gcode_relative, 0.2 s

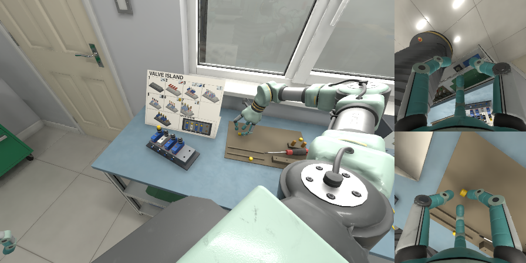R 394 -581 824, 19 16 -97, -75 -61 -25, 30, tips 0 -23 147, 20 12 146, -20 11 147. L 391 289 960, -1 1 -100, 86 51 0, 41, tips 0 28 146, 25 -14 147, -25 -15 147. Base. Head -38 46. Camera 88 -51 1394, 55 -43 -72, -61 -79 0

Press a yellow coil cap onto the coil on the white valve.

T1 G91 G1 X5.4 Y4.3 Z-0.3 A-4.3 B5.8 C-0.2 S30.3
T2 G91 G1 X0.0 Y0.0 Z0.0 A0.0 B0.0 C0.0 S41.6
